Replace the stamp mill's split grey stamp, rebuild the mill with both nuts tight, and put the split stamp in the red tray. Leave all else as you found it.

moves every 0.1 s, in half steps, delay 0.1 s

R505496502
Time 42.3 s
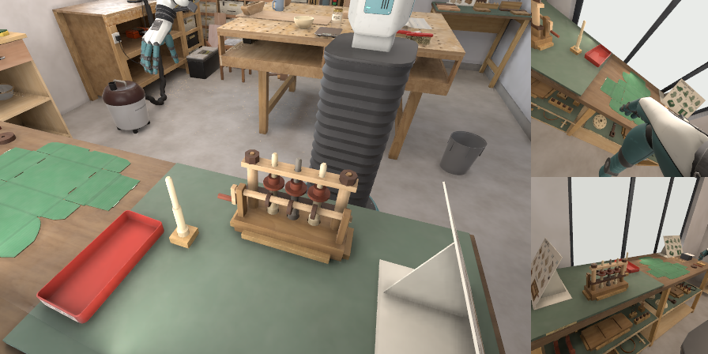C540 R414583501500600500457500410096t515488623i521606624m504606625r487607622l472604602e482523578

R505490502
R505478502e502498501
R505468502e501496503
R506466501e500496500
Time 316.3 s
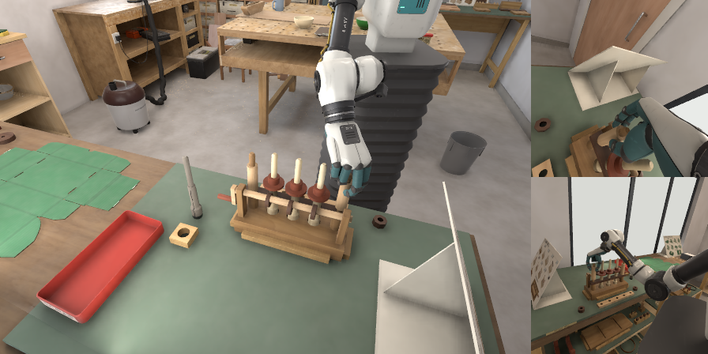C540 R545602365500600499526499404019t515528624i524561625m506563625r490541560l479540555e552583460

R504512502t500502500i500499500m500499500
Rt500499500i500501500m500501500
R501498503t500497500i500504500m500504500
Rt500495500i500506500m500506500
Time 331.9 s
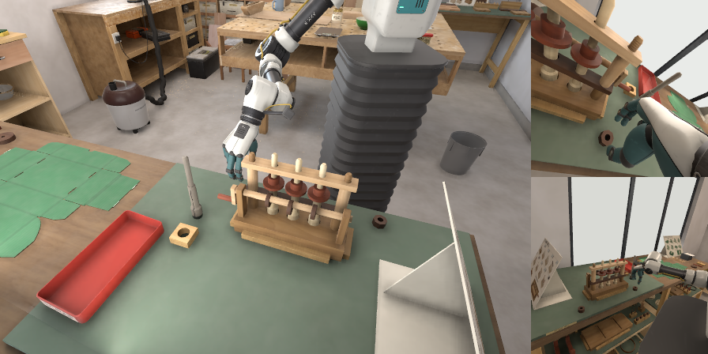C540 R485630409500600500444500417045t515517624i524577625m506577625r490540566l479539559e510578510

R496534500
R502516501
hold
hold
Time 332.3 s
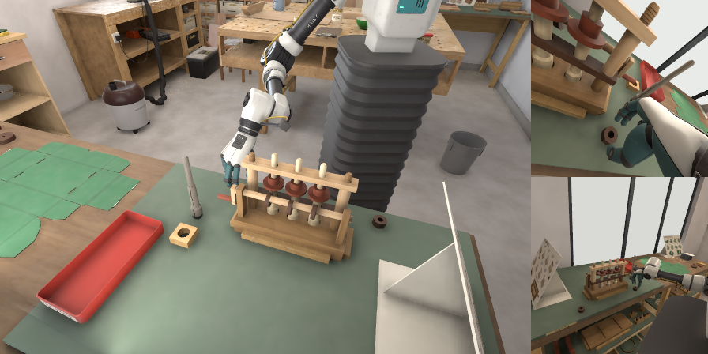C540 R484635409500600500444500417045t515517624i524577625m506577625r490540566l479539559e513580509

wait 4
R502498496
hold
hold
hold
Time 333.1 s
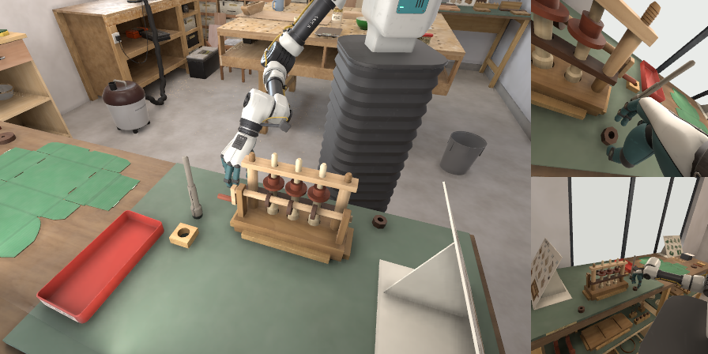C540 R484635409500600500444500417045t515517624i524577625m506577625r490540566l479539559e513580509

R501512498500496500500
R499528497500492500500
R501536498500492500500
R501530498t500505500i500494500m500494500
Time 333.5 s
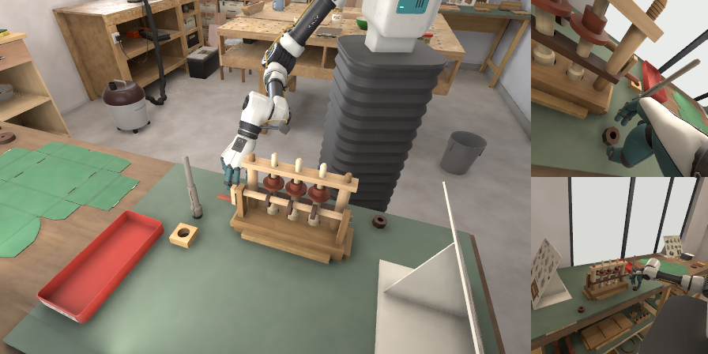C540 R484640408500600500447500415045t515517624i524577625m506577625r490540566l479539559e515582508

R503518499i500489500m500489500
R502504501t500505500i500495500m500495500
Rt500504500i500495500m500495500
Rt500504500
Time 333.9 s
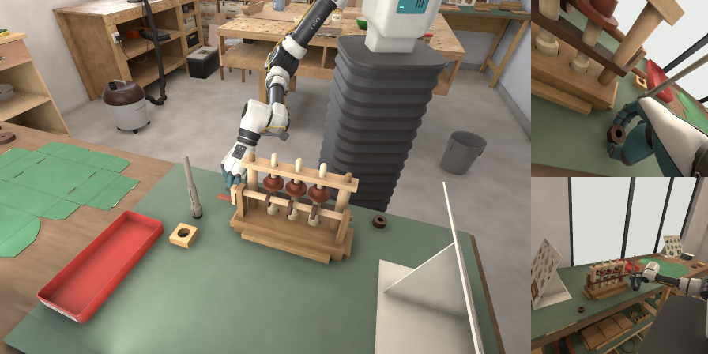C540 R484642408500600500448500415033t515522624i524569626m506569625r490540566l479539559e516583507

Rt500504500
Rt500503499m500499499
Rt500508498i499496499m500496498r500500498l500500498
Rt501513497i499493498m500494498r500500497
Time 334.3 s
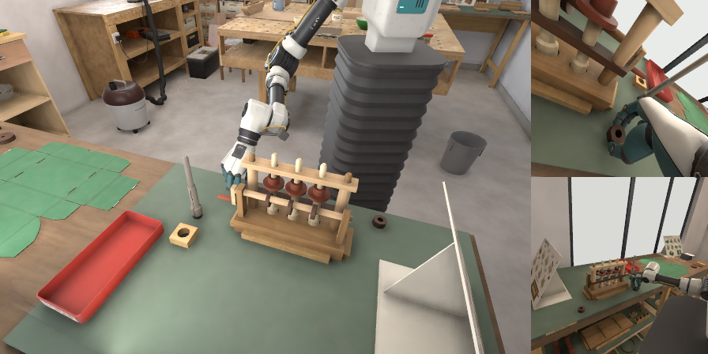C540 R484642408500600500448500415030t515524624i524568626m506569625r490540566l479539559e516583507

Rt501513497m500493498l501500497
Rt501514497i499493498m500492498r500500497
Rr500500497l501501498
Rl500500498
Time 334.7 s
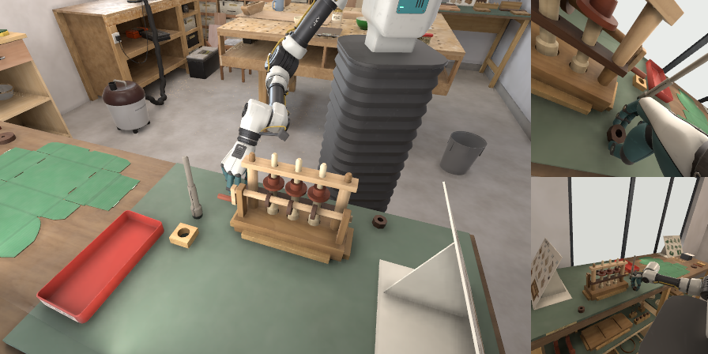C540 R484642408500600500448500415027t515525624i524566625m506568625r490540562l479540556e516583507

Rr500500497l500500498
hold
Rr500501497l500501498
R503486499
R503468499
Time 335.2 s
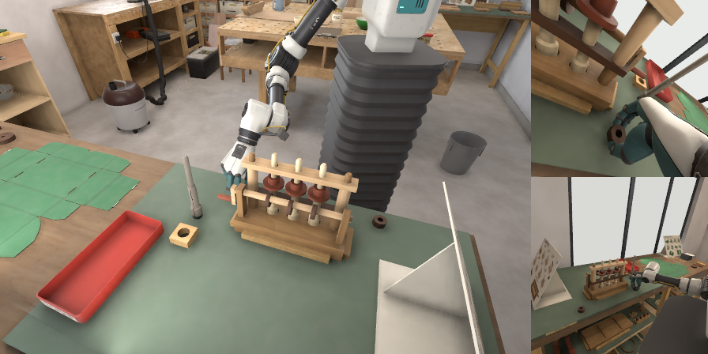C540 R484642408500600500448500415027t515525624i524566625m506568625r490540558l479540553e516583507

R501442498500498500500r500501498l500501498
R500420496500494500500
R501402487502486501500
R501390477502476501500r499502499
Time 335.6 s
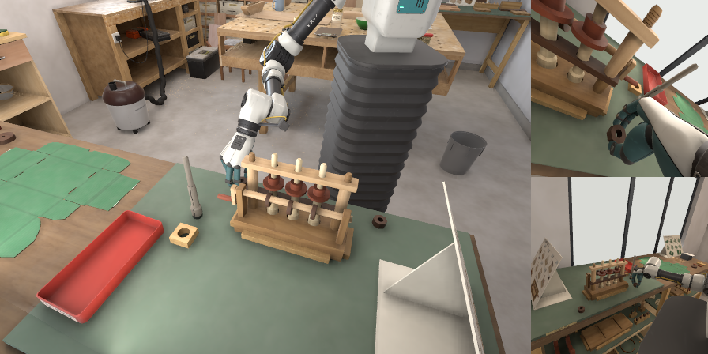C540 R484630408500600499450499414027t515525624i524566625m506568625r490541556l478542551e507575509

R503382469500470500500
R503378464501466498500
R503380462501462498500
R504386460500458500500
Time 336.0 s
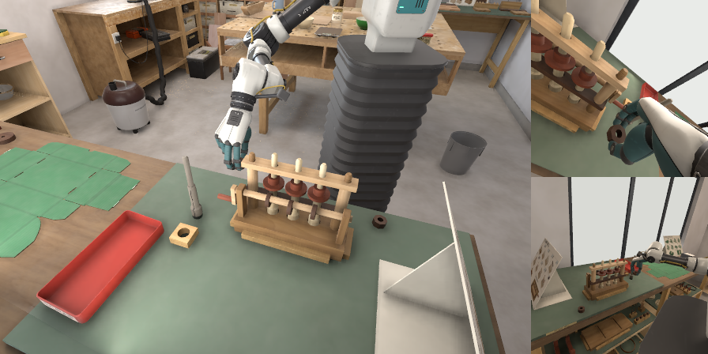C540 R484608402500600500469500405027t515525624i524566625m506568625r490543556l478542551e494558505

R507400464500450500500
R511416465500444500500
R513440471501438498500
R516462474501432498500
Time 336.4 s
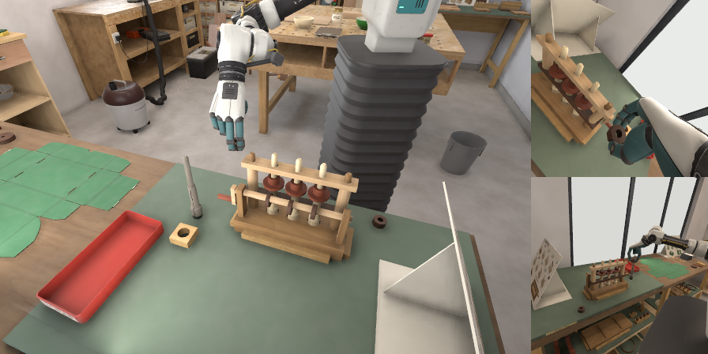C540 R485589394499600500504500400027t515525624i524566625m506568625r490543556l478542551e490550497

R519476476500428500500
R521482477500428500500
R520486478500428500500
R520486480500428500500
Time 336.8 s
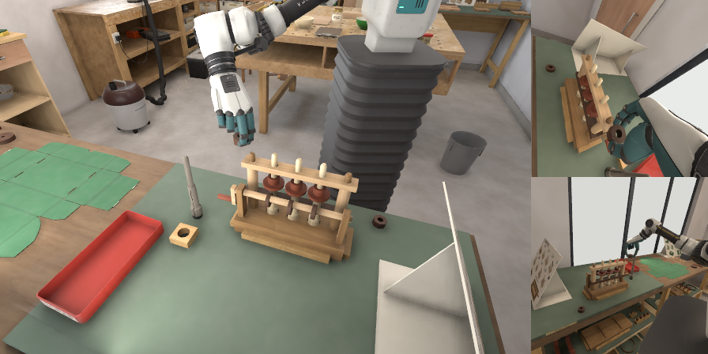C540 R488585390500600501550500413027t515525624i524566625m506567625r490543556l478542551e497556481

R520486480499428502500
R519486482499432502500
R518488484499440502500
R514492489500454500500
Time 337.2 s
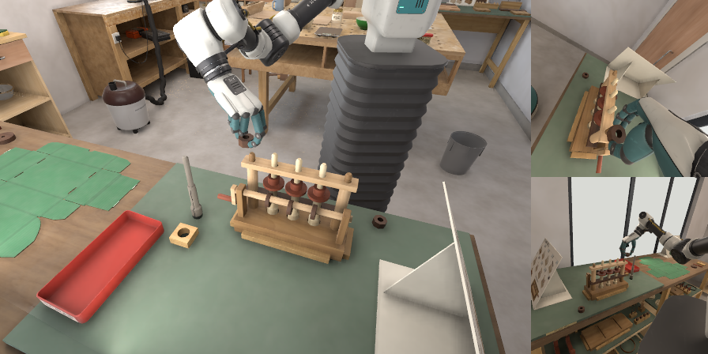C540 R491583385500600500585500447027t515525624i524566625m506567625r490543556l478542551e507553461

R511502494500468500500
R507514499500480500500
R505516502
R503508503
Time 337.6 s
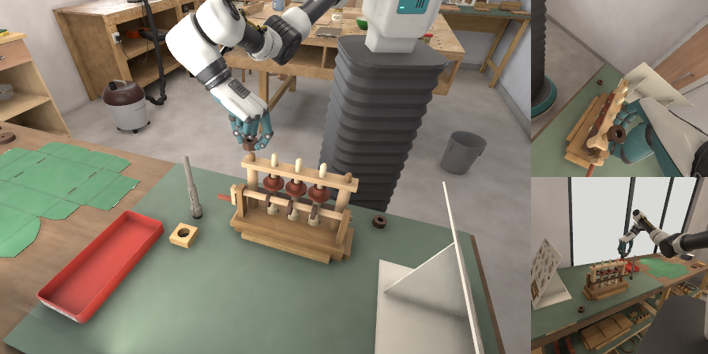C540 R493585383501600500594499465027t515525624i524566625m506567625r490543556l478542551e511550454

R503500503501500503500
hold
hold
hold
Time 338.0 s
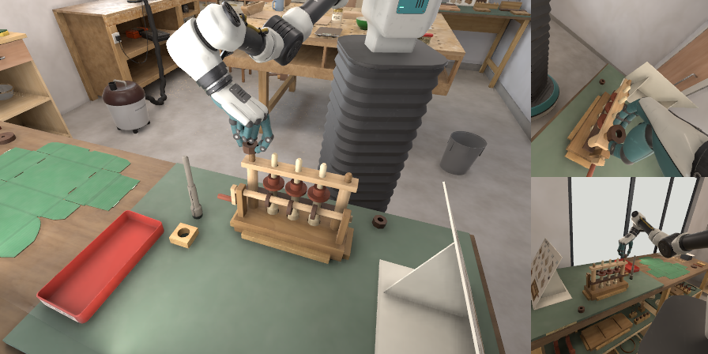C540 R493586383500600501594500466027t515525624i524566625m506567625r490543556l478542551e512550453

R503496503
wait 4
R504496506
hold
R502496505t500514497i499494499
